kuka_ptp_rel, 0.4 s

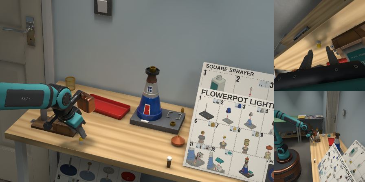R joints -2 -15 130 -7 39 13, 564 -3 56, 45 -6 -89, 13 99 0, 42. Camera -545 -969 1069, 73 47 -49, 56 -82 5

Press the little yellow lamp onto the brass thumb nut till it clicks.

PTP_REL {A1 0.17, A2 1.77, A3 1.05, A4 -0.32, A5 -2.80, A6 0.31}
